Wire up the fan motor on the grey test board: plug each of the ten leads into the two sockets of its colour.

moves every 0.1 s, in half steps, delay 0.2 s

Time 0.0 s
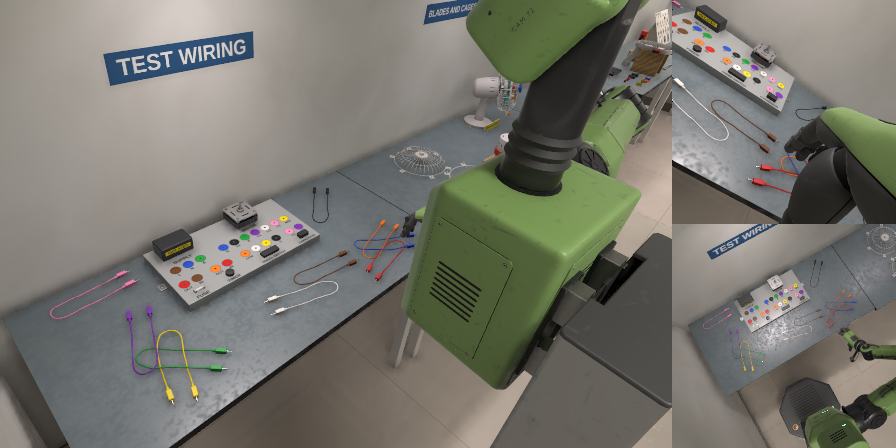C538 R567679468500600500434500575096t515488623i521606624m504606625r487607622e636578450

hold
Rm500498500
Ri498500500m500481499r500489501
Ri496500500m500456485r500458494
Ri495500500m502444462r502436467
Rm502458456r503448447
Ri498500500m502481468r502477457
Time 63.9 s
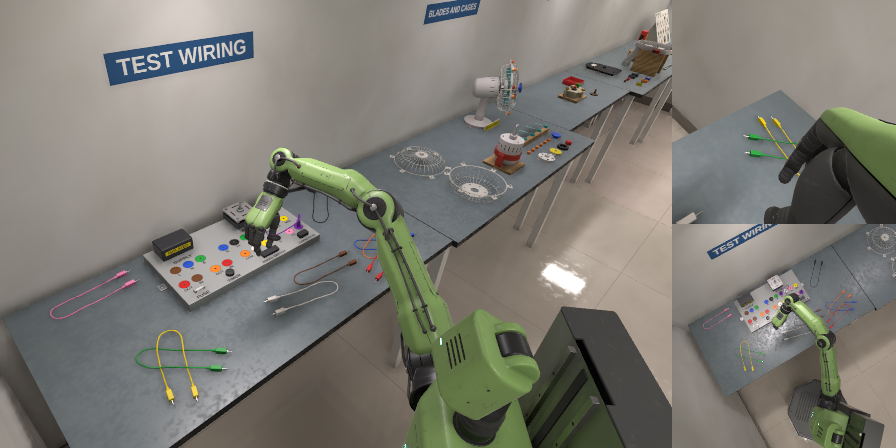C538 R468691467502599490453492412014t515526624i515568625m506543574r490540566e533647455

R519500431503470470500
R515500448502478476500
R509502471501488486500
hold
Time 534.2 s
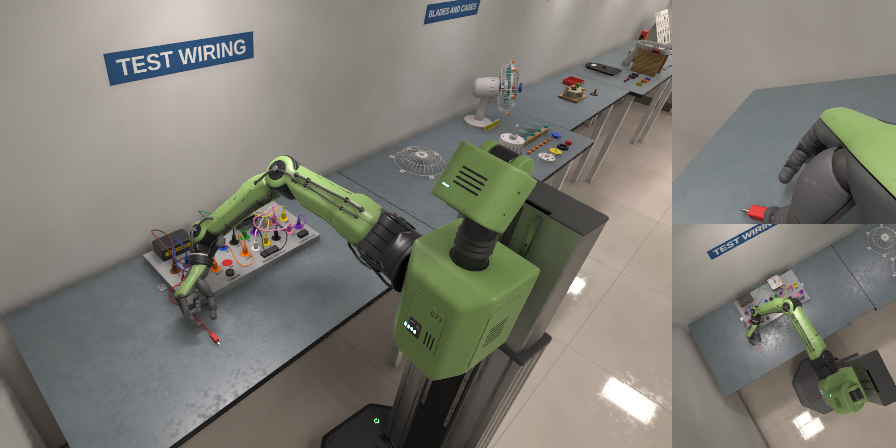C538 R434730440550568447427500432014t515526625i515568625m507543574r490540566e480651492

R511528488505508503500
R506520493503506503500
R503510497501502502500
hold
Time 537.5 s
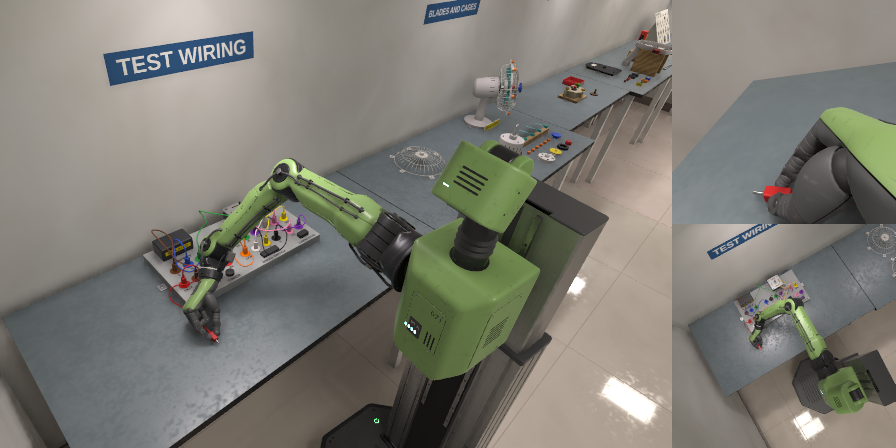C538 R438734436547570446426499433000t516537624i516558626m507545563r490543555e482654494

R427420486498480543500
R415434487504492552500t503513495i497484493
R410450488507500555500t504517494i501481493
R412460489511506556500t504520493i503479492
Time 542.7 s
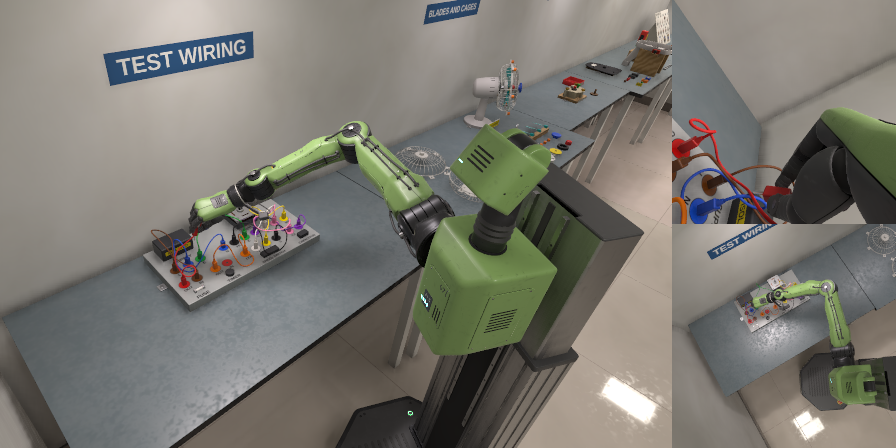C538 R417703498445582516431465436000t516537624i516558626m507546563r489544555e523640524

R510504494515514506500
R512502495515514506500
R514500495516514504500
R517500496516514504500
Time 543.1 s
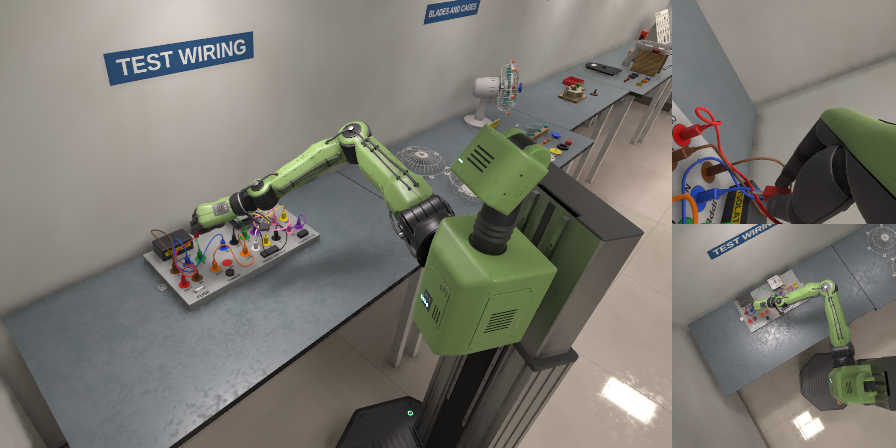C538 R418704498443577531426469440000t516537624i516558626m507546563r489544555e523640524

R519500497516514504500t500513496i503485495
R523498498516514504500t499512496i502487495
R526498496518512502500t500512496
R530498497518512502500
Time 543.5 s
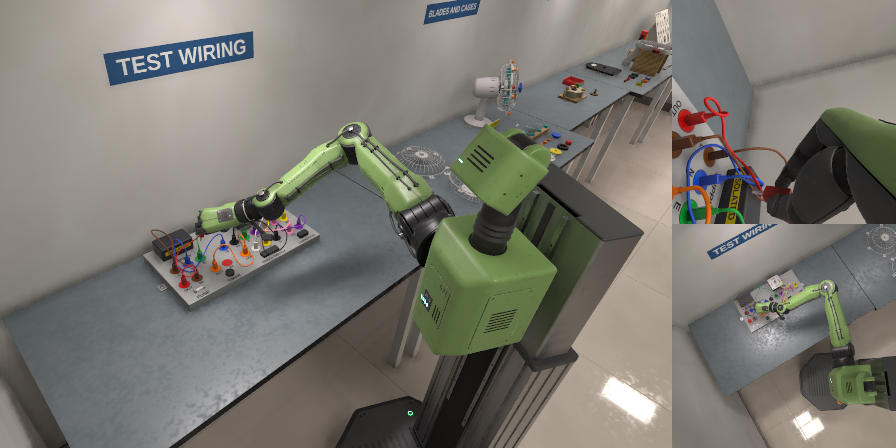C538 R422704497445570545421474445000t516536624i516558626m507546563r489544555e523640524

R533500498516512500500
R544510497517512496500
R548524496518508492500
R540548497512496486500
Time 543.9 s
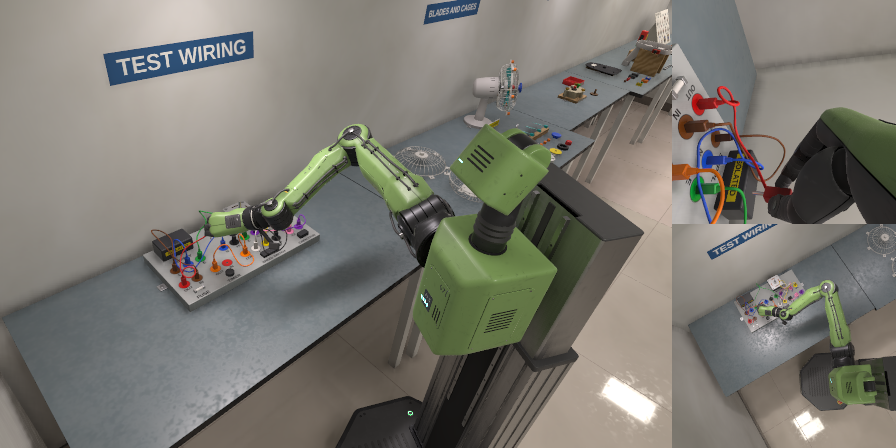C538 R429704497450563559416480449000t515536624i516558626m507546563r489544555e524642524

R524568502502486482500
R511562505496486484500
R503546503492488490500t502514495i503486495
R502532499491492494500t501512496i502486495
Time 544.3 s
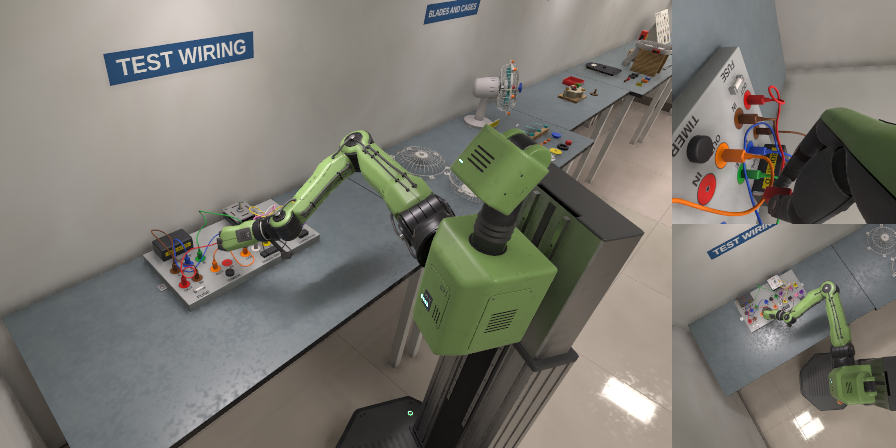C538 R437715497453564561417492445000t515536624i516558626m507546563r489544555e526647525

R502520500495494497500
R500510500
R500502500498500500500
hold
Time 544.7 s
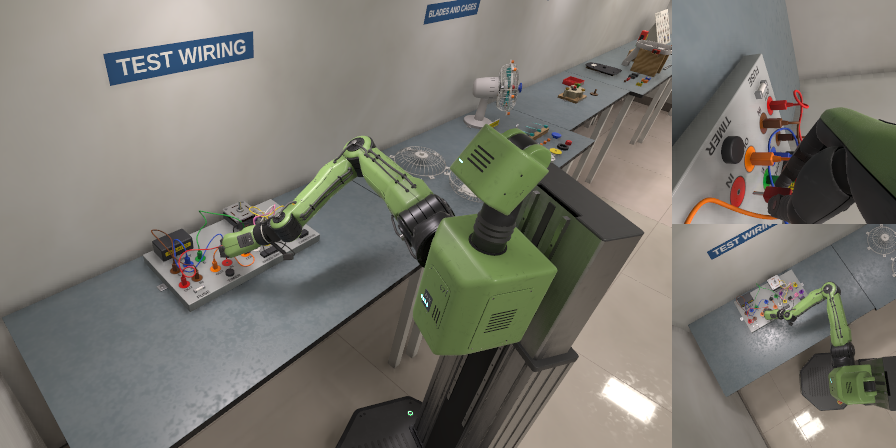C538 R437721498453568556420493441000t515536624i516558626m507546563r489544555e528651526

hold
hold
hold
R500508500500496500500
R500516500499494498500
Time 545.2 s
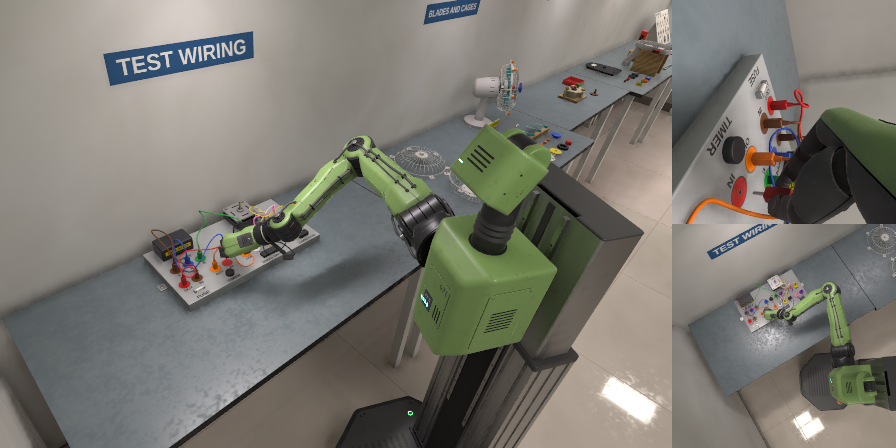C538 R437721498453569555420493441000t515536624i516558626m507546563r489544555e528651526

R501514502499494498500
R500510500500496500500
R500508498500496500500
R500508500500496500500
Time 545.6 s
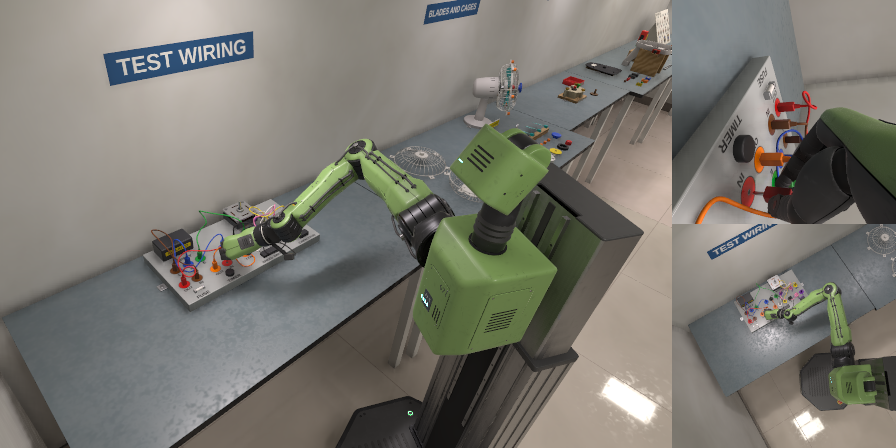C538 R437724498452570553422493438000t515536624i516558626m507546563r489544555e530653526

R500508502
R500506500502498500500
R500506500502498500500
R500506500t502514495i503484494
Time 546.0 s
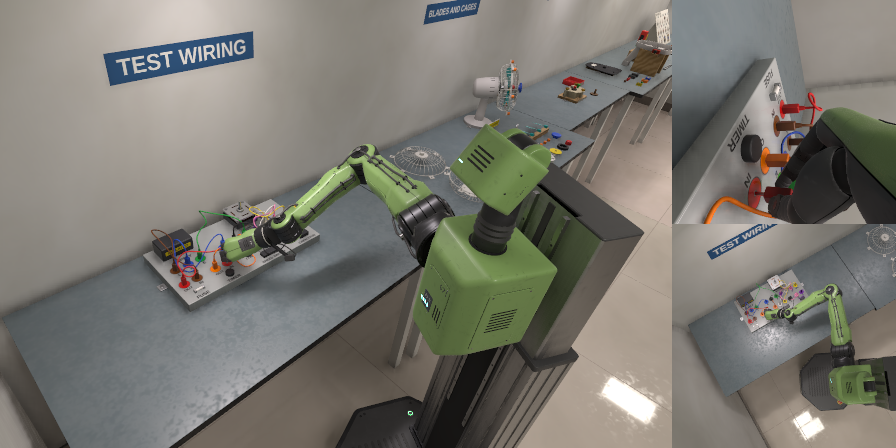C538 R437726498450570552424493436000t515536624i516558626m507546563r489544555e532657527

Rt502517494i503481493
R500504502t503520492i504478491
Rt504522491i505476489
Rt504525489i505473487
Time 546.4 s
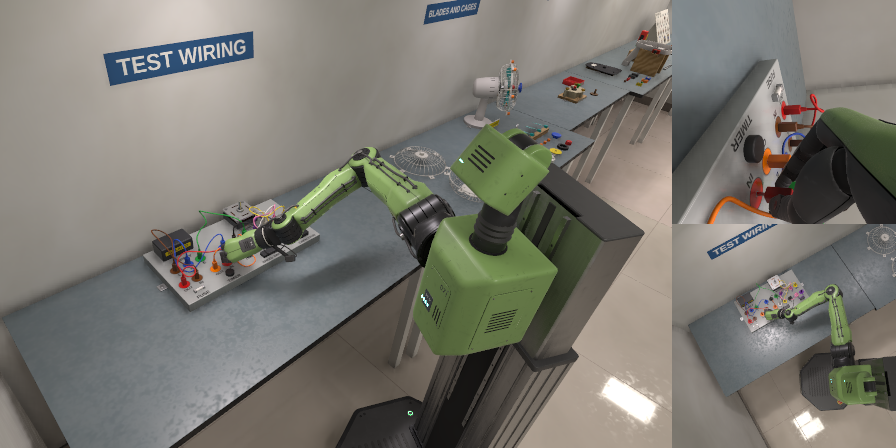C538 R437726498449569552424493435000t514537624i516558626m507546563r489544555e533659527

R500504500500500500500t504526489i505472487
R500506500500498500500
R501510502
R501514504500498500500
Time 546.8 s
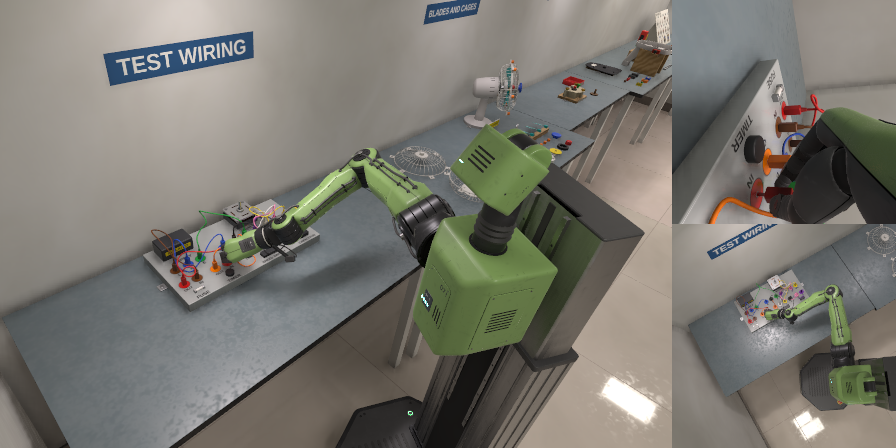C538 R437726497449569551424493435000t514537624i517558626m507546563r489544555e533660527

R501514504
R503516505500498498500
R502518507500498498500
R502518509
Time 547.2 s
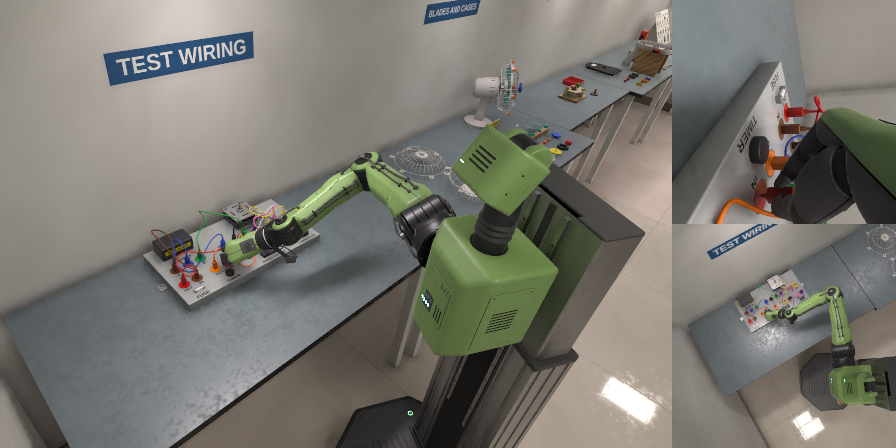C538 R437727497448569551426492433000t512538623i517558626m507546563r489544555e535663527

R501516511500502498500
R501516511
R504516509
R502514507
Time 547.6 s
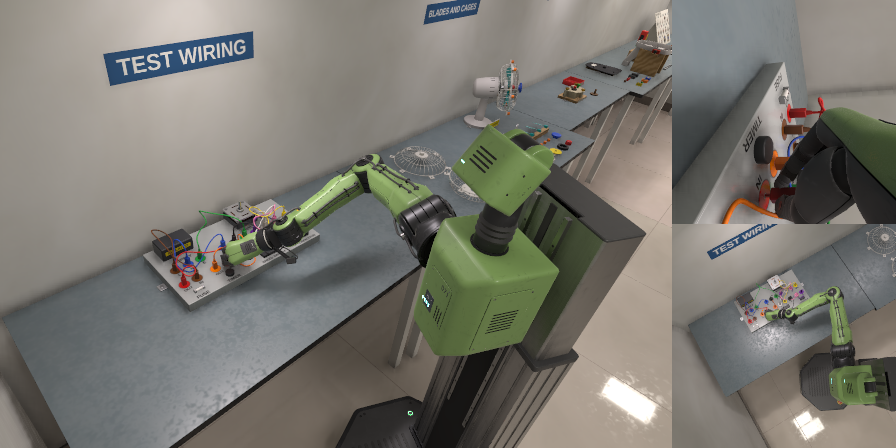C538 R438728497447568551426493433000t509539623i517558626m507546563r489544555e536665526

R500514506500500498500
hold
hold
R502516509
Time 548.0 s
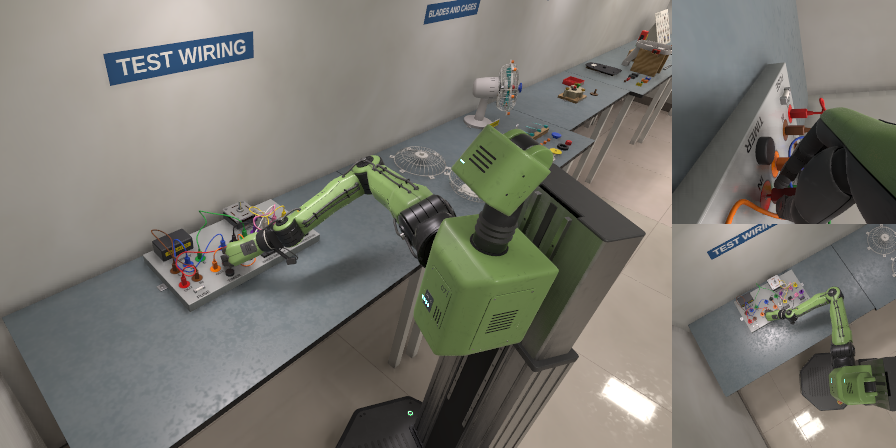C538 R438729497447568551426493433000t508539623i517558626m507546563r489544555e536666526

R503516511499504498500
R505518514499506498500
R505518514500506498500
R502518515
R500516516
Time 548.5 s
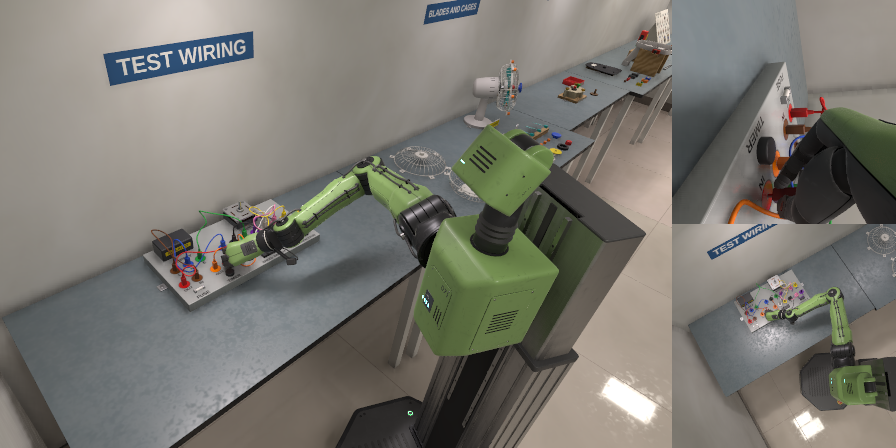C538 R438729497448568551425492434000t507539622i517558626m507546563r489544555e536666526

R498516516500498498500
R497518514500496498500
R497518512500496498500
R500516510
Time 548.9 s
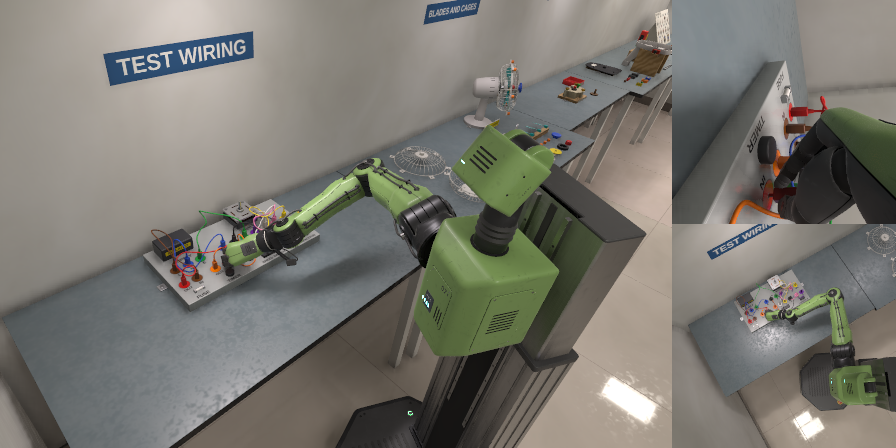C538 R438729497447568551426492434000t507539622i517558626m507546563r489544555e537667526

R502516509t511525490i504471486
R504516507
hold
hold
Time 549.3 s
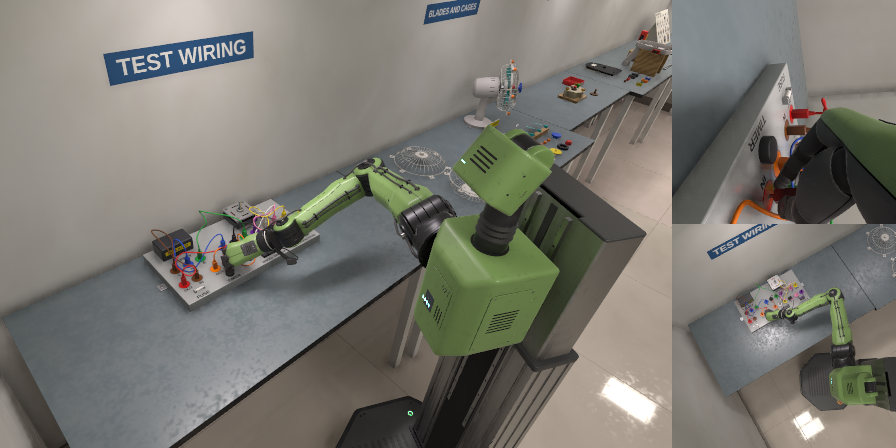C538 R438729497446568550427492432000t506539623i517557626m507546563r489544555e537667526

R501508504t512525490
R500502500t511518494i503479491m500500502r501499503
R500500500t510504499i500494497m499498507r501499505
R500498502t509495501i499505500m499499507r501497509
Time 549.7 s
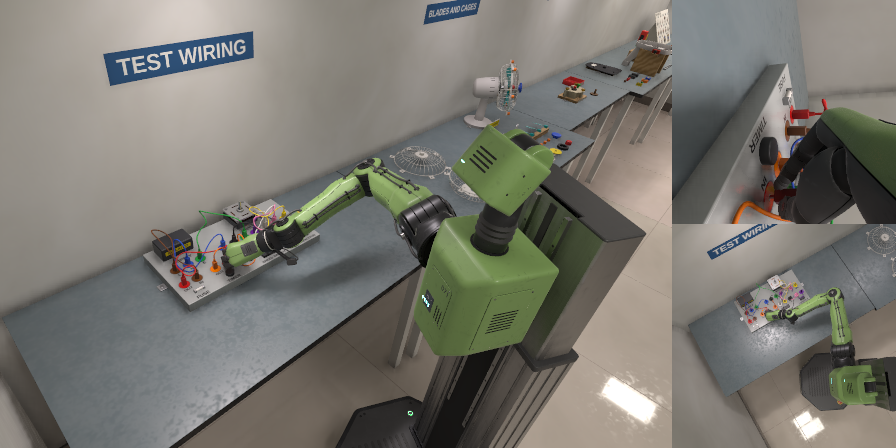C538 R438729497446568550427492432000t506538623i517557626m507546563r489544555e537667526

R497490503502504500500t509494501i499506500r500499506
R497478503502508500500t507495501i499506500m500500502r500499505
R497470503502508500500m500500502r500499503
R496472501502508500500t501499500i500501500m500500502r500499502
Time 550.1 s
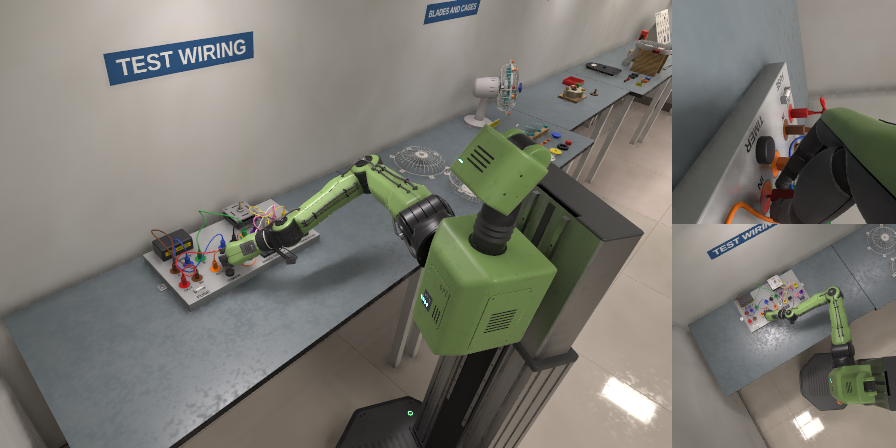C538 R437728497447568551426493433004t514533624i516560625m506544570r490541563e536665526

R498484500t499501500m500500502
R500494500t498501500m500500502
hold
hold
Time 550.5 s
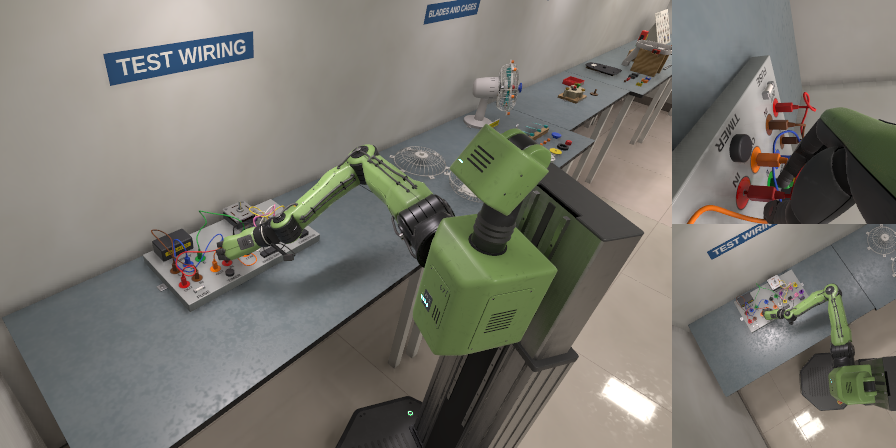C538 R437723498450567555423493437008t517531624i515563625m506544572r490540566e532657527

Rm500499501
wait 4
Rt500506500i500496500
hold
Rt500506500i500496500
Rt500506499i501495500
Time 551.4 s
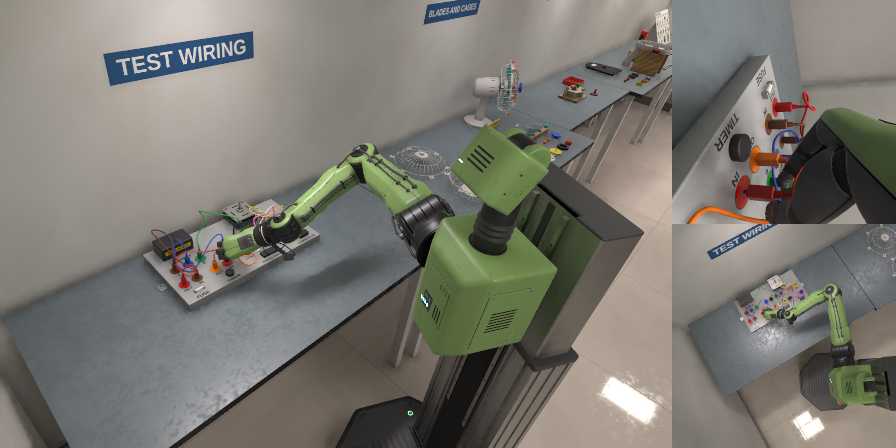C538 R437723498450567555422494437005t515532625i516562625m506543574r490540566e531657527

Rt500500499
R501500502t501505499i501496499
Rt501509497i501493497m500500498r500500498e500498500
R501504502m500500497r500500497e494498499
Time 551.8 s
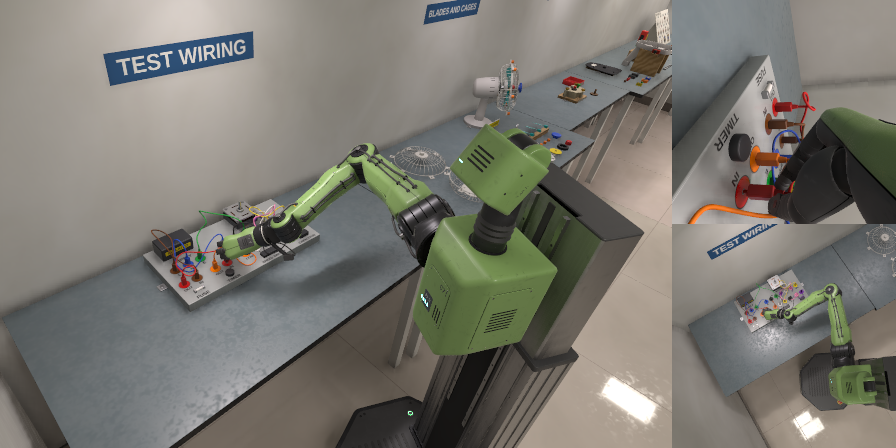C538 R437723498450567555422493437000t515537625i516558626m506543574r490540566e531657527

R500508500500500498500i501493498e496500499
R500510502500498498500t501509497i501492497m500500497r500500497
R501512504t502509497i501490497m500500497
R501516504500498498500t502506499i501493498m500500497r500501498
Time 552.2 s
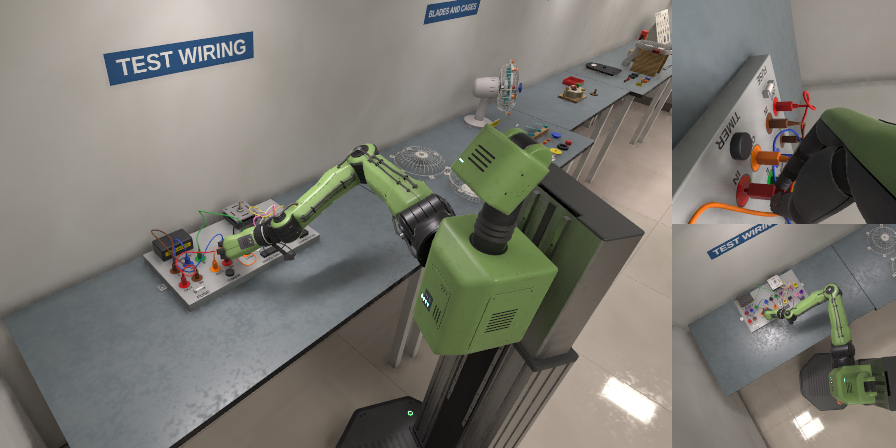C538 R437723498450567555423494437000t514540624i516557625m506543572r490540563e531657527

R501516504m500500499e510518500
R500516506499498498500r500501500e512518501
R502518509m500500501r500500501e510512500
R501516511t505508498i501491497e504510499
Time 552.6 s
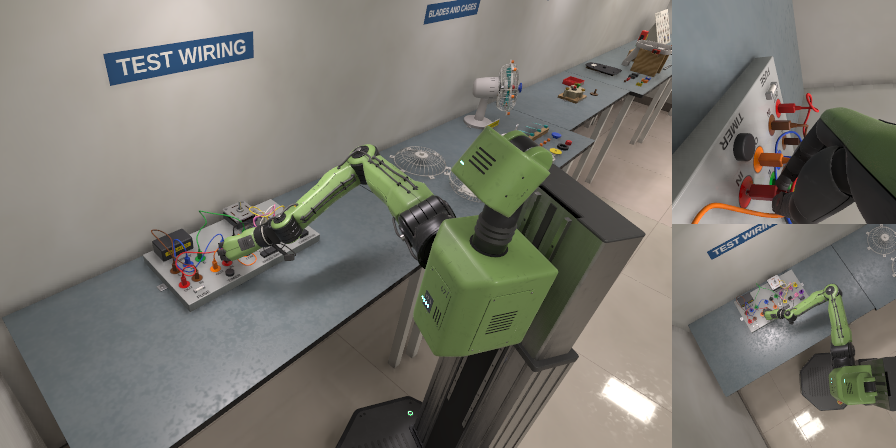C538 R437724498449567554424494436000t512540624i516558626m506544569r490541561e532658527

Rt507509498i502489497e502508500
R499510506t508510497i502488496m500500499
Rt508511497i502487496r500500499
Rt508513496i502486495
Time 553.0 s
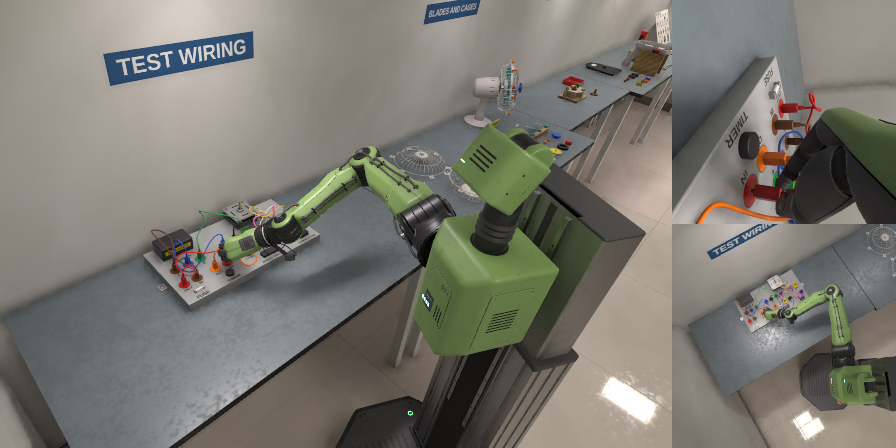C538 R437725498449567553424494435000t508540624i516559626m506544570r490541562e533659527

Rt508514496i503485495m500500499
Rt508515495i503483494r500500499
Rm500500499
R500506502t508508497i502489496m500500501r500500501
R500502500t507496500i500500498m500499503r500499504
R500502500t507488501i499508500m500500505r500499505
R500502500t506487501i498510500m500500505
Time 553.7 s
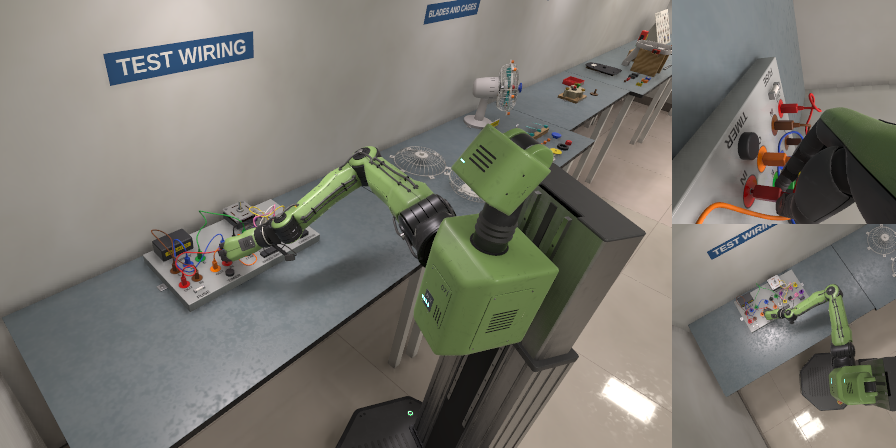C538 R437725498449568553424494435000t508540623i516558626m506544568r490541560e533659527

Rt506488501i499510501m500500502r500500502
R500498500502500500500t502494500i500504500m500500501
R506492493504502501500t501497500i500501500
R510484486504506501500
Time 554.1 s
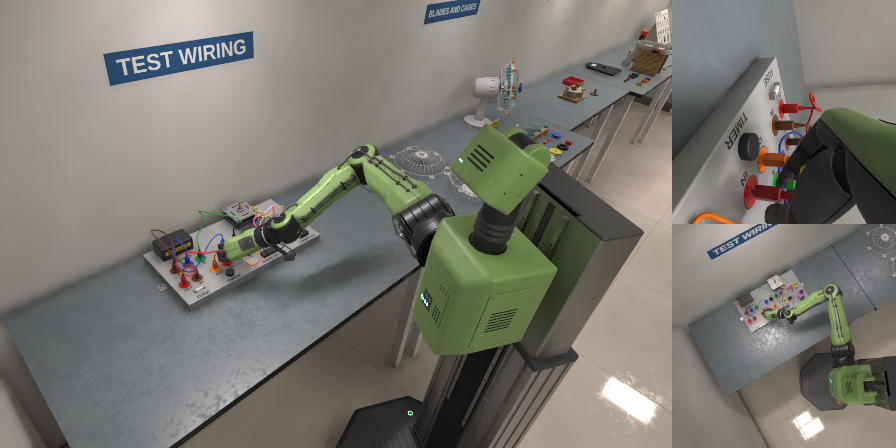C538 R437725498450568553424494435013t515527624i515567626m506544574r490540565e532658527

R515474479506508501500t499499500
R521468474508508502500t499500500
R521462472514504503500t499501500
R518458476517502504500e486476497
